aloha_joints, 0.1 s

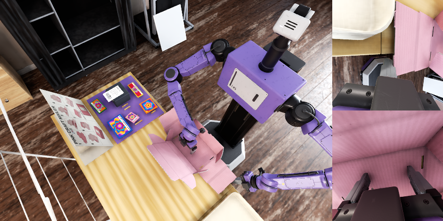R joints 61 25 93 96 -86 -101 103, 438 -34 815, 0 0 -100, 0 -100 0, 94. L joints 69 91 64 122 -84 -23 18, 354 286 794, 31 -49 -82, -16 -87 46, 0. Torso joints 788. Base. Camera 820 219 2000, -32 -38 -87, -79 62 2
[1.201, 1.588, 1.119, 2.132, -1.472, -0.397, 0.307, 0.00, 1.066, 0.434, 1.627, 1.678, -1.496, -1.764, 1.806, 1.00, 0.788, 0.000, 0.000, 0.000]

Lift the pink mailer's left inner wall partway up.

[1.290, 1.646, 1.209, 2.238, -1.363, -0.680, 0.500, 0.00, 1.051, 0.433, 1.627, 1.659, -1.509, -1.743, 1.785, 1.00, 0.787, 0.000, 0.000, 0.000]
